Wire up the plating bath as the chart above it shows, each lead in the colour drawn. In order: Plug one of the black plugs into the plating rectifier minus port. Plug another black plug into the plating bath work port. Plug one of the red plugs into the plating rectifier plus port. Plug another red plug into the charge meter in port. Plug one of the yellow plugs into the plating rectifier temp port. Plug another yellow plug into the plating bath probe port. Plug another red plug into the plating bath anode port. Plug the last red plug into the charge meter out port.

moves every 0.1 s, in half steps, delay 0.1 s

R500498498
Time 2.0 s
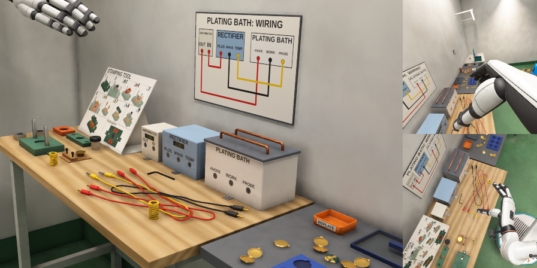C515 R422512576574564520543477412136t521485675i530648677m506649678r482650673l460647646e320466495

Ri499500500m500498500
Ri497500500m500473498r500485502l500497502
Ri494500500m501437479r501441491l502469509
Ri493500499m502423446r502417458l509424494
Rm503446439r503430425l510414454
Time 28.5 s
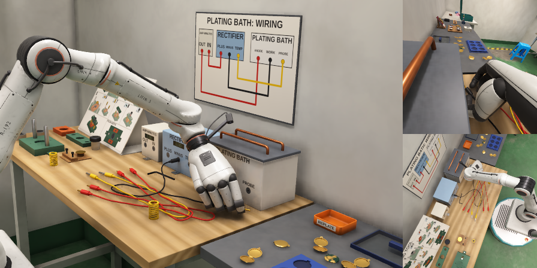C515 R529629539542591508519500402011t525544655i525590656m509562605r486557594l470555585e413529515

Rt500503500i501496500
Ri500496500
Rt499502500i500496500
Rt499502501i500496501
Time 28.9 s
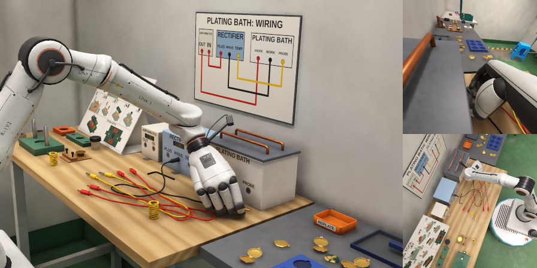C515 R529629539542590508519500402005t525547654i525585656m509562605r486557594l470555585e413529515

Rt499503501i500496501
R499502497t499504500i500496500
Rt500503498i501496498r500500499l500500499
R498502499t501512494i502488493m500500496r500500496l500501497
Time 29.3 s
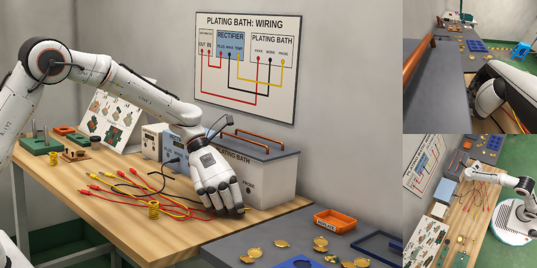C515 R529629539542591508519500402001t525550655i526582657m509562605r486557594l470555585e413529515

Rt502520490i504481488l501500496
Rm500500495r500500496l501501496
Rt503516494i503485492m500500496r500500496l501501496
Rt503513495i502487494m500500496r500500496
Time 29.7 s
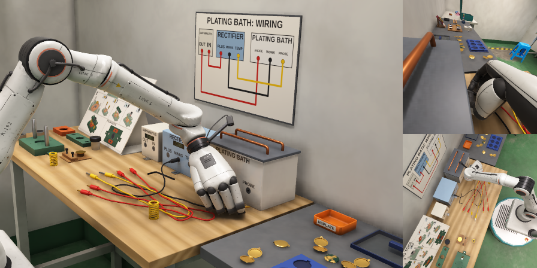C515 R529630539542591508519500402000t524553653i527579655m509562600r486557589l470556580e413529515

Rt503515493i502485492m500500496r500501496l500501497
Rt504519491i503481489m500500496r500501496l500501497
R496496495t504521489i503479487m500500496r500501496l500501497
R489492491499498502500m500500496r499501496l500501497
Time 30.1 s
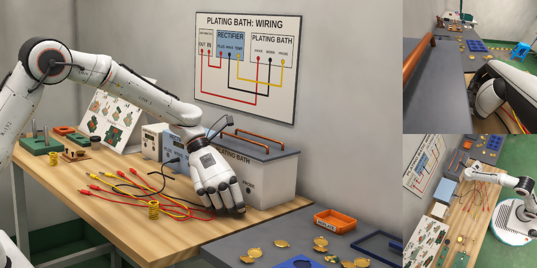C515 R529629539542591508519500402000t524553653i526579656m509562595r486558584l470558576e413529515

R479482489500492504500i504480488m500500496r499501497l500501497
R472470488499486506500t504517492i503484491m500501496r499501497l500501497
R466462493496482510500t503513495i502487494m500501496r500501497l500501497
R463458503496476514500t504513494i502487493m500502498r500502498
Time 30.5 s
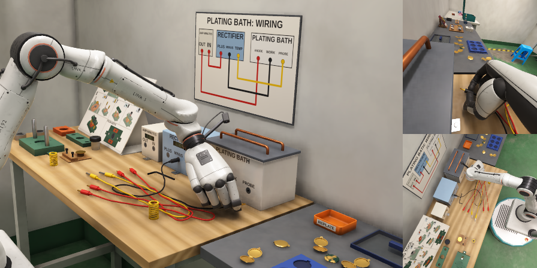C515 R524625537537592510526500404000t524553654i527579656m509563589r486559580l469559572e406525510

R463458517496472510500t504516492i503484491r500502499l500501500
R465464530499470506500t505518490i504482489r499502500l500500501
R469476539502472501500t505521489i504480487
R475488544505472496500t505523488i504478486m500500501
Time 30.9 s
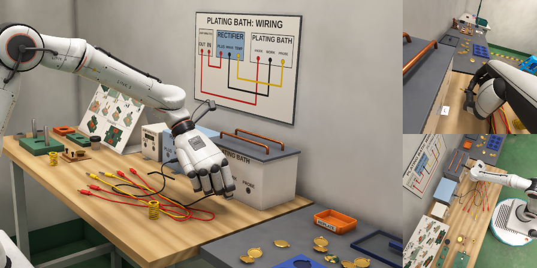C515 R516617542529595515546500411000t524553654i526578656m509564588r486561579l468560572e397520506

R484502537504478493500
R491510530503484495500
R497512520504490498500t505521488i504480487
R500510507t505517491i504484490m500500499r500501499l501500499
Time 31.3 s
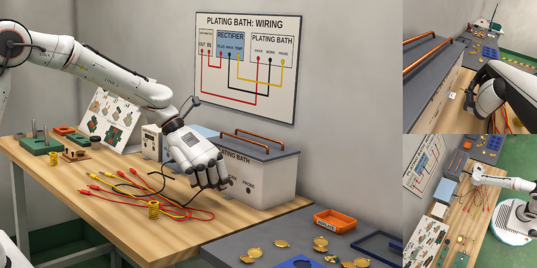C515 R513618551530593521559500419000t524553654i526578656m509564589r485561579l468560572e394519505

R502504501501498498500t504513494i502488493m500500498
Rt504510496i502491495
R498498499m501500500l501500500
Rm500500501l501500501
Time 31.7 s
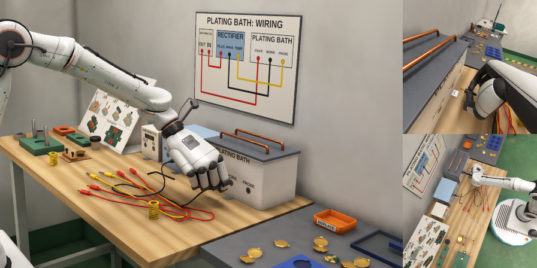C515 R513619551530593522560500420000t525552654i526579656m509564587r486562578l468560571e394519505

hold
R500498500
R509498505499496502500
R519498512499492502500
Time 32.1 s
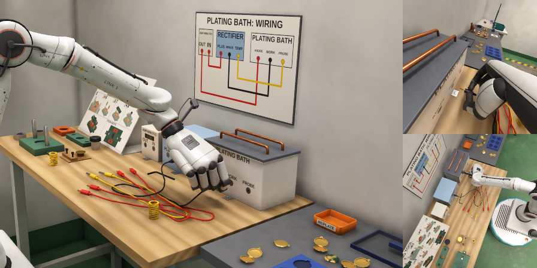C515 R514619552530593522561500420000t525552654i526579656m509564588r485562578l469560571e395519506

R520498513499494502500m500500501r500500501
R517500511
R513498510
R509498508
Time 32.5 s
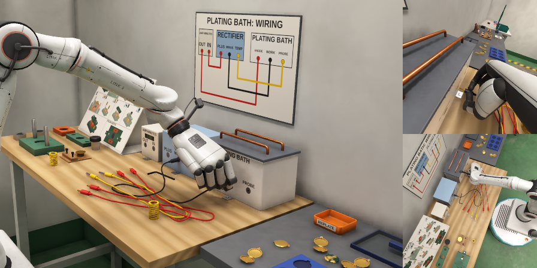C515 R518620555528593522563500423000t525552654i526579656m509564589r486562579l469560572e398521508

R509498508
R510498506
R507498504
Rt503513494i502488493
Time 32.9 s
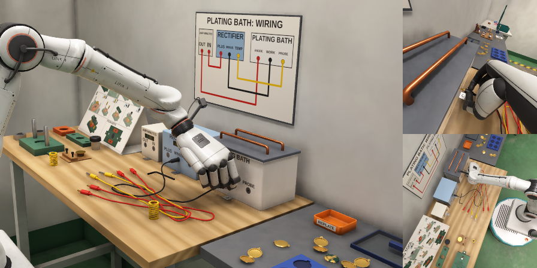C515 R520620556528593522563500422000t525552654i526578656m509564589r486562579l469560572e400522509

Rt504515493i503486492
Rt504518491i503484490
R503498502t504521489i504480488
R504496505t503523487i501477484
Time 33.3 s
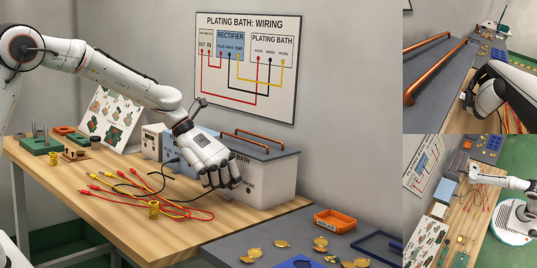C515 R520620556528593523563500422000t526553654i531579657m509564589r486562579l469560572e400522509

R504496505i500476483
R505498503t506524487i504476484
R505498503t506522488i504478486r500500499
R505498503t506524487i504476485
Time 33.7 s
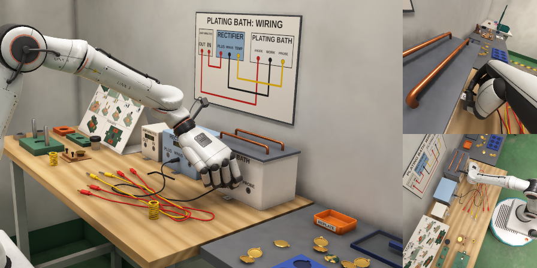C515 R521619557528593523563500422000t524553654i526579657m509564589r486562579l469560572e401522510

Ri505477485
R503498502
hold
hold
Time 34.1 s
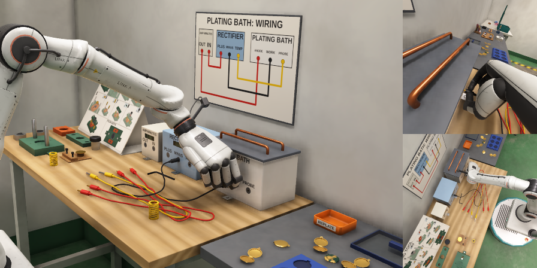C515 R521620557528593523563500422000t524553654i526579657m509564589r486561579l469560572e401522510

R505498503
Rt505519490i504482489
Rt502506497i501493497
R503498499t500499500i500501500
R498500496t500498500
R489502491i500502500
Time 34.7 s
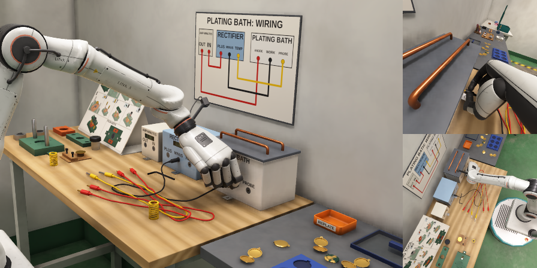C515 R521619557528593523563500423000t524551654i526580657m509564589r486561579l469560572e401522510

R480502483t500498500i499502500
R473502479t501504499i501496499m500497516r500496514l501496513
R477500481t502511496i502490495m500497512r500496511l501496510
R483500485t502513495i503488494m500499504r500499504l501499503
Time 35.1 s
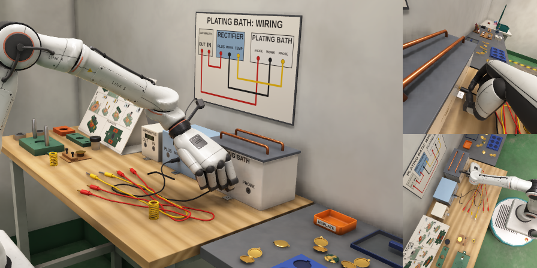C515 R517620554528593523563500423000t525554654i527578656m509561601r486558589l469556581e397520507

Rt501513494i502488493m500500495r500500496
R498498499t501509496i501492496r500501496
Ri501491496m500500496r500501496l501501497
R502498501m500500496r500501496l501501497
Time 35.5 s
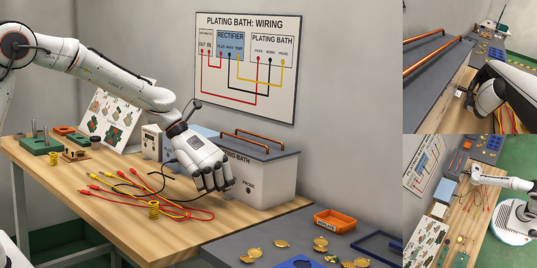C515 R516620553528593523563500423000t525556653i526576655m509561595r486559585l470558577e397520506

R502496501t501509496m500500496r500501496l500501497
R503494502t501511495i502489495m500501497r499501497l500501497
R507494504t502514493i503487493m500502498
R511496509t503516492i503485491m500502498r499502498
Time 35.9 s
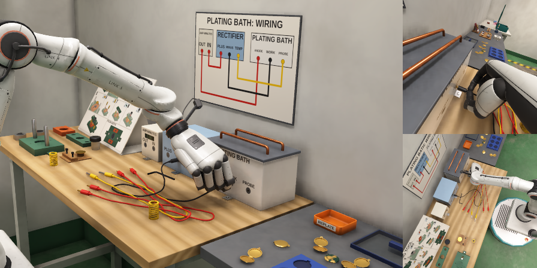C515 R516620553528593522563500422000t524556654i527576656m509563591r486560581l469559573e397520507

R517496515i502484490
R522494521t504517492i501483489r500501500
R526494523t504517491i501482489m500500501r500500501l500500501
R527494524t505518491m500500502
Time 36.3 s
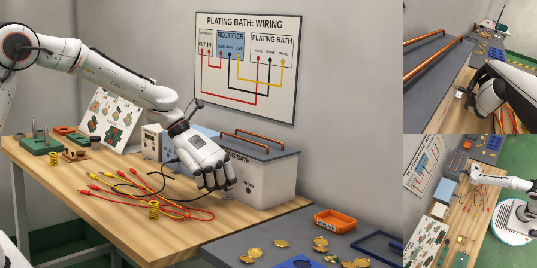C515 R518620555528593522563500422000t521556654i526576656m509564590r486561580l469559573e399521508

Rt506519490i504482489
Ri504481488
hold
Rt506520489i504480488
hold
R512498512t506517491i504483490m500500498r500501499l501500499
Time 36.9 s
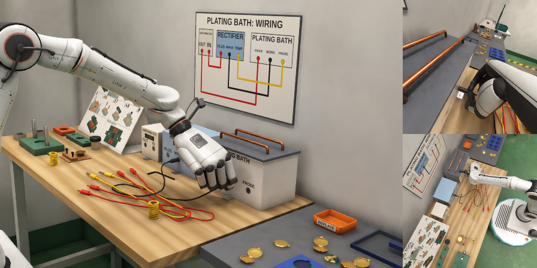C515 R518620555528593522562500422000t521556654i526576656m509564591r486561581l469559574e399521508

R504498505t505513494i502487493r500501498
R497498498t505509496i502490495
R491500492t505508497i502492496l500500499
R491500492t504504498i501496497m500500503r500499502l501499502
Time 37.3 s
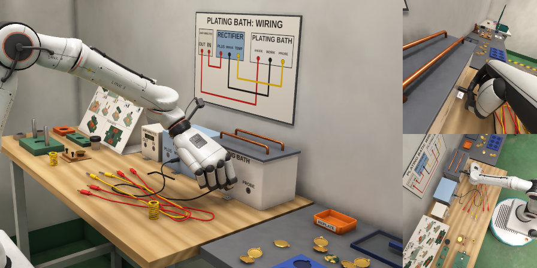C515 R517620554528593523563500422000t522556654i526576657m509564589r486561579l469559572e397520507

R493498493t501501499i500500499m500500506r500497509l501497508
R491496492t500493500i499509500m499498512r500497508l501498507
R487494490t500486501i498516500m499499508r500498510l501498509
R486492489t500487501r500499507l501499506
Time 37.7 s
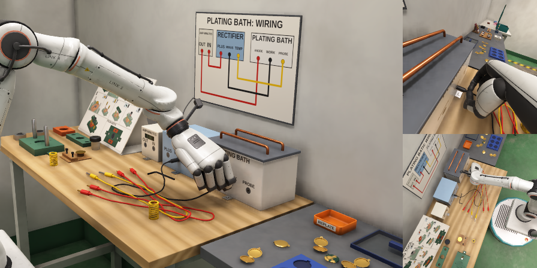C515 R516619553528593523563500423000t524553654i526581656m509562599r486558588l469557579e396520506

R487492490i499506500m500500503r500499504l501499504
R493494493m500500503r500500502
Rm500500503
Rm500500503
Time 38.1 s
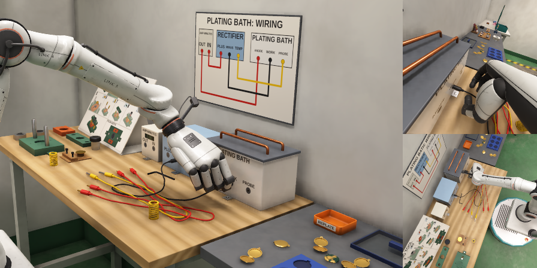C515 R514618551528593523563500423013t524542655i525591656m509562603r486557593l470555585e394519504

Rt500501500
hold
R496490502502498501500
R492482505500496500500
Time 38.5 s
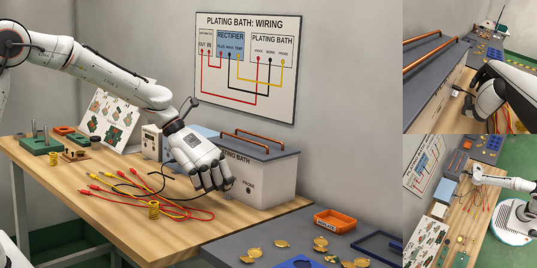C515 R513618552528593523564500423012t525543655i525591656m509562605r486557594l470555585e394519504

R483472508498490503500
R472464515493484507500
R460462522491480511500
R451468531487476513500
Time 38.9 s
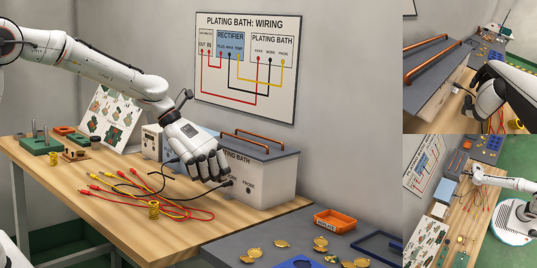C515 R507611555521595521572500430012t525543655i525591656m509562605r486557594l470555585e389517502

R447476533484472514500
R444482534483472516500
R443488535483472516500
R439494538483472513500
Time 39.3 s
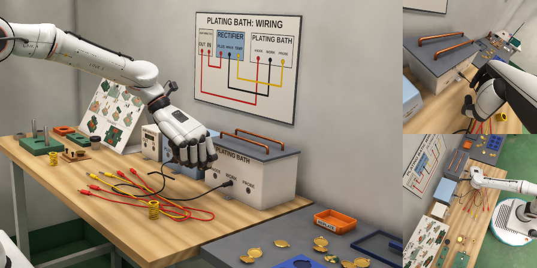C515 R495607562507599512584500446012t525543655i525591656m509562605r486557594l470555585e386517501

R435498540486470510500
R432500542490468508500
R430504541495466504500
R428508540502468501500
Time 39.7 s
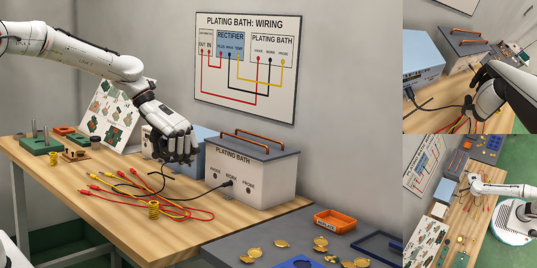C515 R479608571501600503595500468012t525543655i525591656m509562605r486557594l470555585e381516499

R431508540512468500500
R434510539517470499500
R440512533523472498500
R442516533526472500500
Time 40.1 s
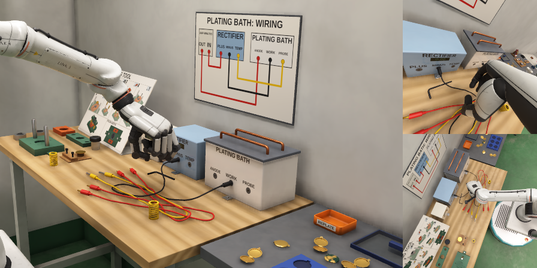C515 R465610580501599513600500491012t525543655i525591656m509562605r486557594l470555585e373515491

R446518530528474501500
R447520528528474501500
R447522528527476502500
R450526528526476504500
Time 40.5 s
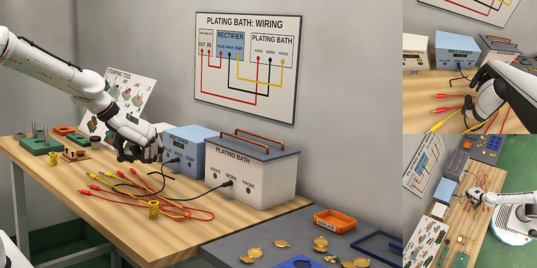C515 R453615588496595531599500511012t525543655i525591656m509562605r486557594l470555585e368515483

R458528526521478504500
R467526519517484503500
R478522512511490502500
R487516506506494501500
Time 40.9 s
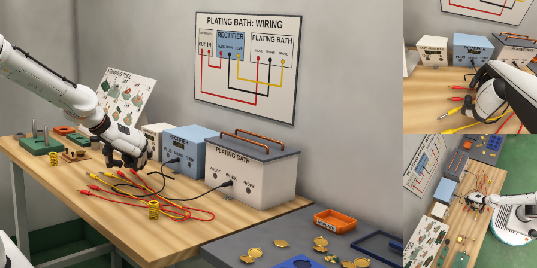C515 R445620593491591540597500523012t525543655i525591656m509562605r486557594l470555585e367515482

R493508503
hold
hold
hold
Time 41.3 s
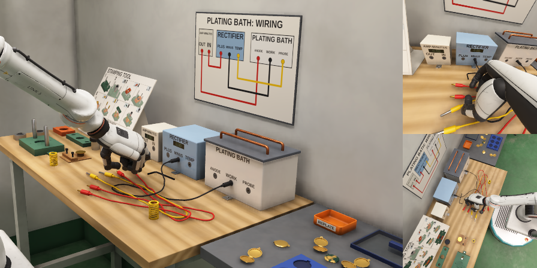C515 R444621594490591541597500525012t525543655i525591656m509562605r486557594l470555585e367515482

hold
R501500498
hold
R501500498
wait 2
R497504505500502500500
R490510513500506500500
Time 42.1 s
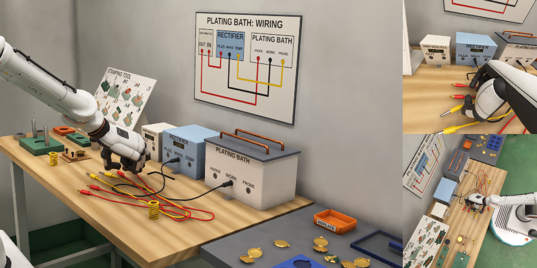C515 R444621594490591541597500524012t525543655i525591656m509562605r486557594l470555585e367515483

R483518520500510500500
R481524523500512500500
R486528519500508500500
R493526512500504500500t500502500i500497500
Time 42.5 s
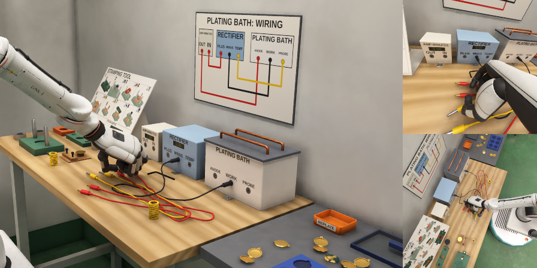C515 R441626599493591541599500517012t525543655i525591656m509562605r486557594l470555585e371515487

R494520506t500505500i500495500
R497518501t499503501
R499516497i501495500
Rt497499502i501495500
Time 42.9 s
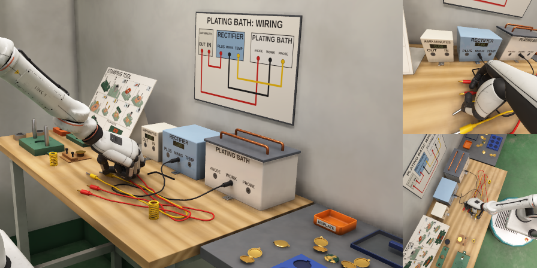C515 R440628601492591542599501516003t528550653i525587657m509562605r486557594l470555585e372514489

Rt496499502i501495500
Rt496500502i500495500
Rt496496502i500495500
R500510496t496500501i500496498m500500499r500500499l500500499
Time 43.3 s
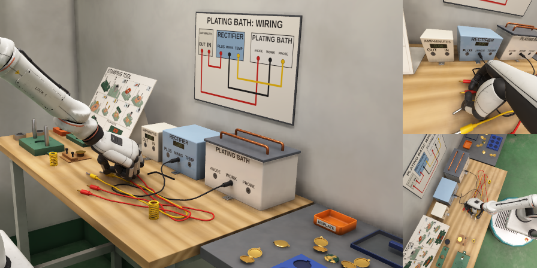C515 R440628601492590542599501516000t529551653i526582657m509562605r486557594l470555585e372515489

Rm500500498r500500497l500501498
Rt496503500i501495497m500500497l500501497
R500508493t497503500m500500497r500501497
Rt497504500i501495498m500500497r500501497l501500498
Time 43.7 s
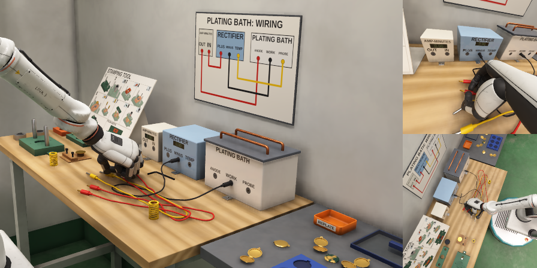C515 R440628601492591542599501516000t529552653i526580657m509562603r486557591l470556582e372515489

Ri501494497m500500497l501500498
Rt496505499i501493497
hold
Rt496507497i501492496m500500499r500500499l500500499
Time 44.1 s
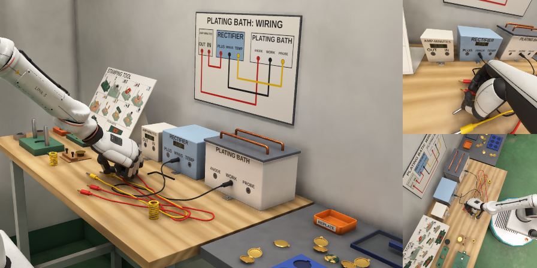C515 R440628601492591542599501516000t529552653i526580657m509562599r486558589l470556580e372515489

hold
Rt497508497i502490495m500500498r499500498l500501499
R501502494499502497500
R503492495499506497500t497509497i502489495l500500499
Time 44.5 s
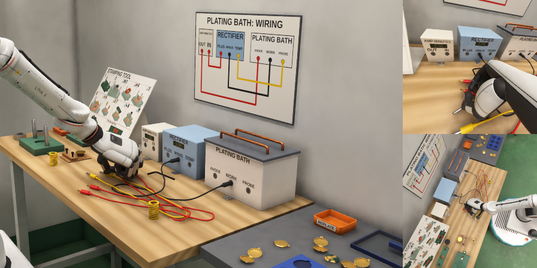C515 R440628601492591542599501516000t529552653i526580657m509562598r486558587l470557579e372515489

R504480498497512498500t497510496r500501499
R503466502494516499500t499512495i502488494m500501499l501500499
R505460503491524499500t501513494m500501498r500501498l501501499
R509460505490530501500t502514493i503488493l501501499
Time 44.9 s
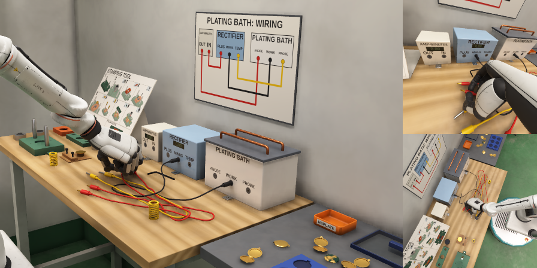C515 R441623601498592539600500505000t525552654i526579657m509562596r486559586l469557578e372515489

R514464508487532502500i503487493
R517466511486532503500t502515493l500500499
R522474514489532503500t502515492i502486492
R526478516492534502500
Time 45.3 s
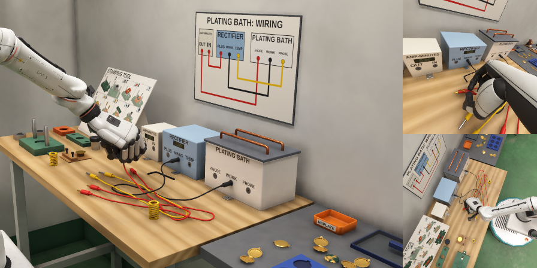C515 R445616602505595531598501481000t526553654i527580658m509563595r486559585l469558577e375515497

R529482518493536503500t502516491i502484491m500500499r500501499l501500499
R533488518496536502500
R534494517500534500500
R533498518502534497500t503518490i500483490m500500499r500500499
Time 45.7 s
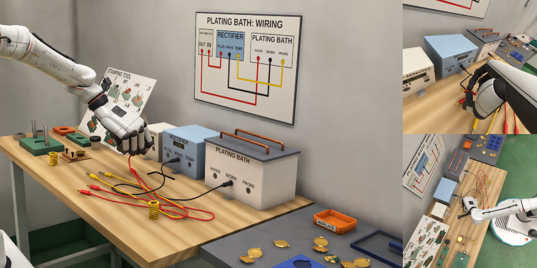C515 R452613606512596525589501455000t526553654i530579658m509563594r486559584l469558576e380518510

R533502518506534494500
R532510517506534494500t503518490i498481488m500500498r500501499l500500499
R530516516506532494500t501514494r499501499
R526522516506530494500i497486492r499501498l500501499
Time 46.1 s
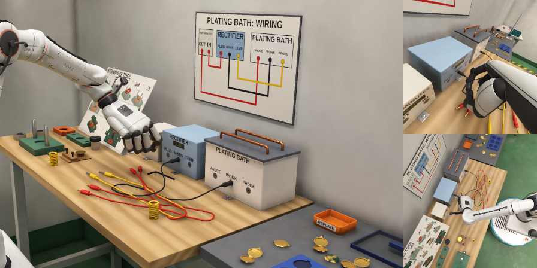C515 R460614610521595525574501433000t525559651i530573654m509563593r486560583l469558575e384522522

R520522513504526493500t503515493i502484491
R515520509503520495500t503516492i503483490m500501499r500500499l501501499
R511516505502512497500t504517491i503482489r500500499
R506510501t504518491
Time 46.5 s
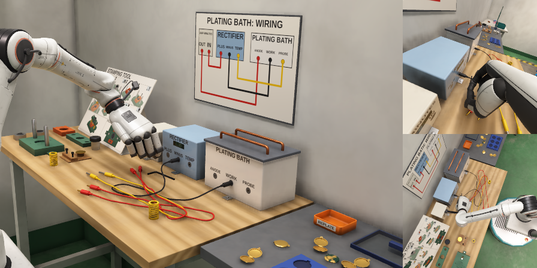C515 R464619613529593523561500421000t523559652i527573655m509563592r485560582l469559574e387527531

Rt504517491m500500498r500501498l500500499
Rt503512493i503487491m500501496r500501497l500501497
Rt503509495i503490494m500500497l500501498
R499494497500502500500t502504497i502496496m500500501r500499500l500499500
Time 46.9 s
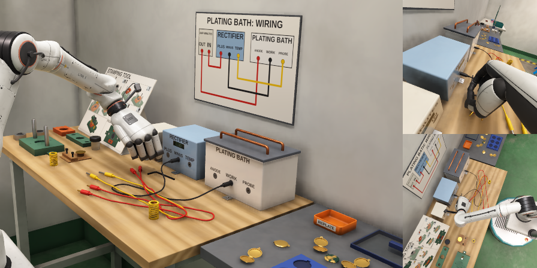C515 R465620614530593523561500421000t523559652i527573655m509564588r486561579l469560572e388527531

R499488497500504500500t501492500i499508499m500498509r501496505l502496504
R498482499500510500500t500482503i495519501m499500511r500497512l501497510
R497480501499518502500t499481504i496519502m499499514r500498512l501498511
R497480501499526502500t499488502m500500508
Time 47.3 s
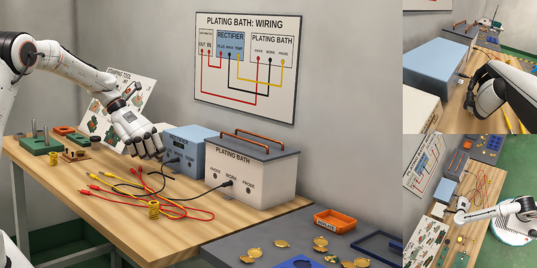C515 R465617614531593521556500417006t524547654i527586656m509563598r486557588l469556579e388528533

R494482501498532503500t500497500i499503501m500499505
R492484502498536503500r500500502l501500501
R490488501498536503500
R490492501498536503500t500501500i499499499m500500501
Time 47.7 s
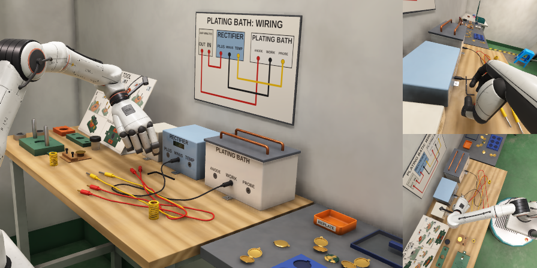C515 R463613614533594512534500406016t524540654i525593657m509562605r486557593l470556584e391535542

R490496501498538503500t500501500
R487500502498538503500t500501500
R487504502499536502500t500501500i500499500
R487504502499536502500
